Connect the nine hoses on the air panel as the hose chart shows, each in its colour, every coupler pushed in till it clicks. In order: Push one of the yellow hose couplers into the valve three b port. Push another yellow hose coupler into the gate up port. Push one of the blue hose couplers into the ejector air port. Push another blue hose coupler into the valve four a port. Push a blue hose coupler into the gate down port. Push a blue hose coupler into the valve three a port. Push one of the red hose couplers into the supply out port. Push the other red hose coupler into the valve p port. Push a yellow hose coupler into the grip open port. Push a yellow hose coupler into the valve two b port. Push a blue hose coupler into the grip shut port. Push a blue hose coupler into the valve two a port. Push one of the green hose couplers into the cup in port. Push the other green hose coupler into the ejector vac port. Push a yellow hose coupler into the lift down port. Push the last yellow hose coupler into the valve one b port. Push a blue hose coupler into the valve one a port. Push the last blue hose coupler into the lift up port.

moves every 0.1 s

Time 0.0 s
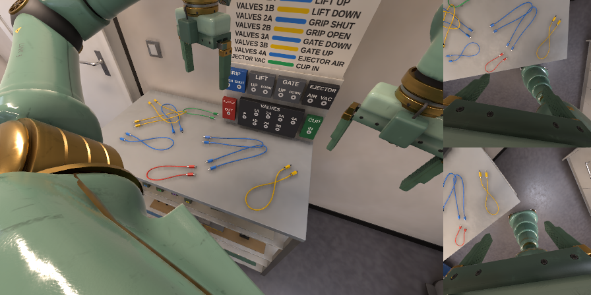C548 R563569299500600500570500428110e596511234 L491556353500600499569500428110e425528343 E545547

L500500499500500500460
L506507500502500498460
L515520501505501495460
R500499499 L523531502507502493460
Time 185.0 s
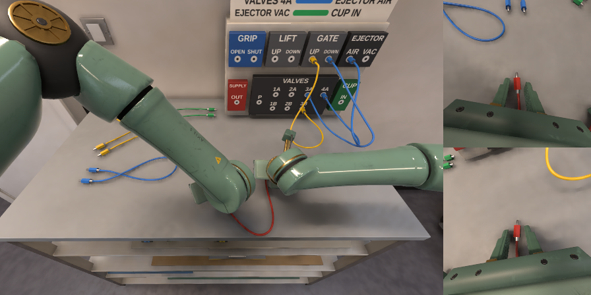C546 R535617337503578563600500495031e603558289 L490618322476582552591500542031e454520301 E500546

hold
hold
R500500500500500500469 L500500500500500500469
hold
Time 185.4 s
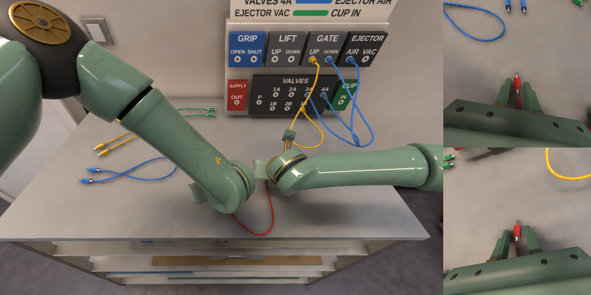C546 R535617337503578563600500495029e603558289 L490618322476582552591500542012e454520301 E500546

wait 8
L500500500
hold
hold
R500485500 L500483500500505500500
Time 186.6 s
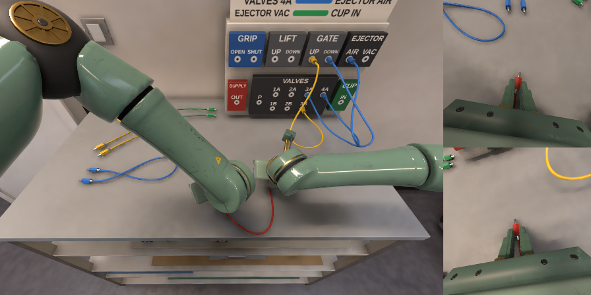C546 R535617337503578563600500495012e603558289 L490618322476582552591500542012e454520301 E500546

R500469499 L500466501500510500500
R499458498500499500500 L498454501500512500500
R498454497499498500500 L494450502500514500500
R498452497499497499500 L488449505500515500500
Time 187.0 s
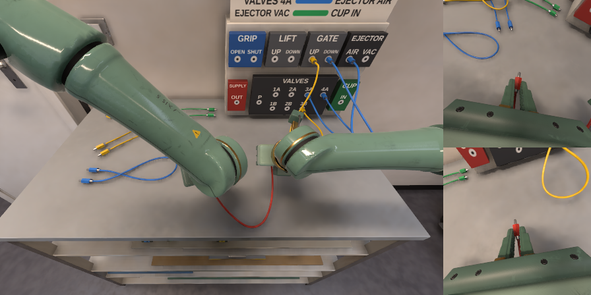C546 R534600336501578563600501497012e605549289 L489600323486582556597500525012e442507297 E500546

R497451495498497499500 L482450507500514500500
R496452493498496500500e502466498 L477452509500513501500
R496453492498496500500 L474455510500513501500
R496457491497496500500 L474460509500512500500
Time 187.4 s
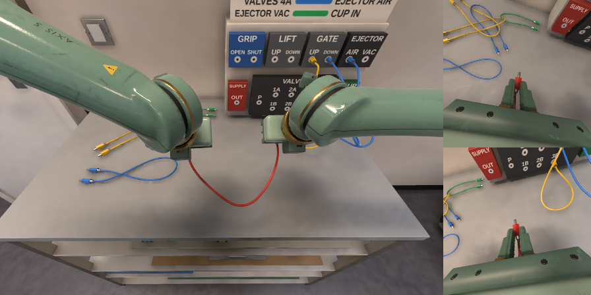C546 R533580334498579561600500503012e606536288 L479579327498582557600500503012e417498289 E500546

R496462491497496499500 L475464509500510500500
R496467493498496499500 L479470508500508501500
R497473494498497500500 L484475506500507501500
R499484496 L491485503
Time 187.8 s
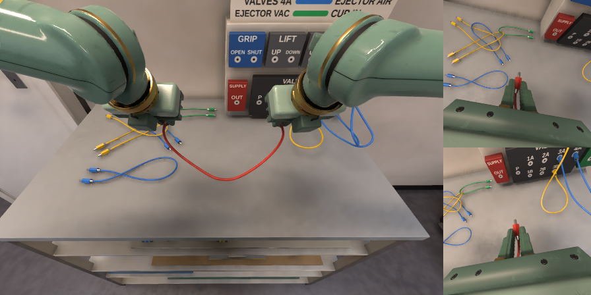C546 R532565330495582557600500509012e606526287 L470565331506582557599500490012e400498280 E500546

L497495501500501500500
hold
R500500500
hold
hold
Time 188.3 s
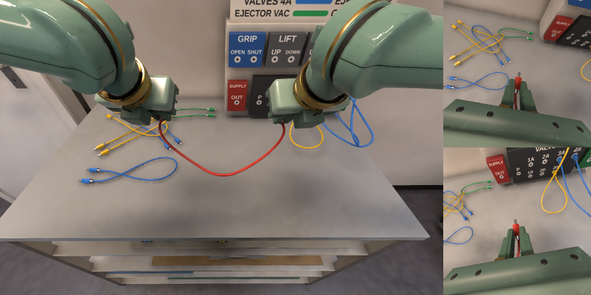C546 R531564330495582557600500509012e606525287 L469564331507582557599500489012e399499279 E500546

hold
hold
L500500499
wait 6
B504499500
B509497500
